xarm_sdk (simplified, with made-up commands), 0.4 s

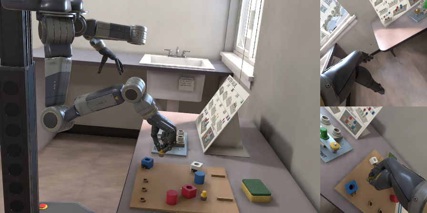R 457 -337 98, -1 0 -100, 100 7 -1, 2, tips 15 37 124, 23 52 125, 6 55 125, -10 43 56, -22 41 51. L 244 438 205, 0 0 -100, -100 0 0, 96, tips 15 12 123, 21 -106 124, 4 -106 125, -13 -107 122, -28 -104 102. Base. Camera 305 -1387 556, 12 95 -28, 99 -10 8
right.set_servo_cartesian([457.4, -336.5, 98.1, -179.6, 0.0, 94.2])
right.set_gripper_position(17)
right.move_thumb(15.4, 36.6, 123.6)
right.move_index(23.4, 52.4, 125.1)
right.move_middle(6.4, 54.5, 125.3)
right.move_ring(-10.0, 43.3, 55.8)
right.move_little(-21.8, 41.4, 51.1)
left.set_servo_cartesian([244.4, 437.8, 205.3, 179.9, 0.1, -90.0])
left.set_gripper_position(850)
left.move_thumb(15.1, 12.0, 123.1)
left.move_index(21.1, -105.7, 124.2)
left.move_middle(4.0, -106.2, 125.3)
left.move_ring(-12.5, -106.9, 121.5)
left.move_little(-28.1, -104.4, 102.2)
base.move(0.0, 0.0, 0.0)

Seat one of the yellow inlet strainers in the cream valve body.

right.set_servo_cartesian([499.2, -243.8, 98.2, -179.8, 0.0, 95.3])
right.set_gripper_position(0)
right.move_thumb(16.8, 52.7, 117.5)
right.move_index(21.8, 43.8, 122.3)
right.move_middle(5.8, 45.3, 120.9)
right.move_ring(-10.1, 43.7, 55.5)
right.move_little(-21.2, 41.0, 51.5)
base.move(0.0, 0.1, 0.0)
